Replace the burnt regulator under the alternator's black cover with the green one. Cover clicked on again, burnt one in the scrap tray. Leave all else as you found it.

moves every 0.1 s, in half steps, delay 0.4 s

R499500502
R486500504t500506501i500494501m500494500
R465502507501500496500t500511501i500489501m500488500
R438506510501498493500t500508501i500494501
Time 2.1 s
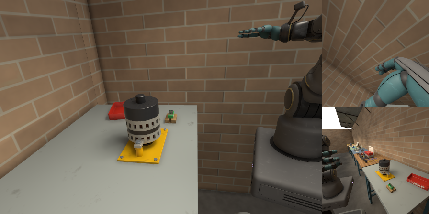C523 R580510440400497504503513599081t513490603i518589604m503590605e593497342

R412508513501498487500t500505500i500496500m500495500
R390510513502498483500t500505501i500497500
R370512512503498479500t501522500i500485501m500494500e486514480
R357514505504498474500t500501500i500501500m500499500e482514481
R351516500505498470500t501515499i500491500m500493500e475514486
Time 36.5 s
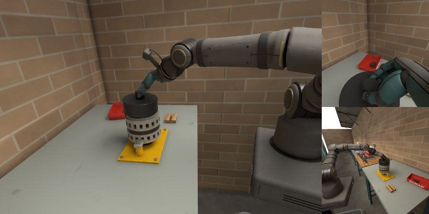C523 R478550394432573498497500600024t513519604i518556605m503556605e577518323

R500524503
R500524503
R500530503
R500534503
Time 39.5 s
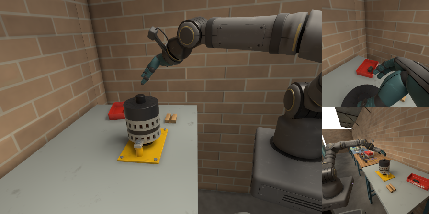C523 R484536394431572498498500600063t513501604i518577605m503577605e581515323

hold
R500498503
hold
hold
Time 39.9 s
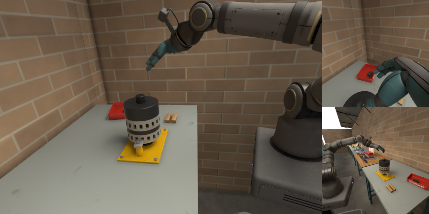C523 R488527394427568498498500600065t513500604i518577605m503578605e585515322

hold
hold
hold
hold
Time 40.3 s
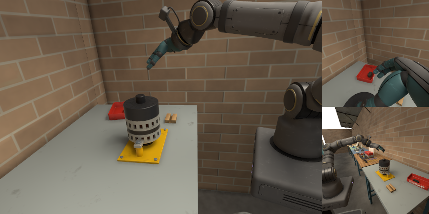C523 R489526394427568498498500600064t513500604i518577605m503578605e586515322

hold
hold
hold
hold
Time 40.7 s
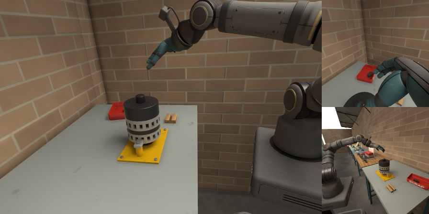C523 R489526394427568499498500600064t513500604i518577605m503578605e586515322

done
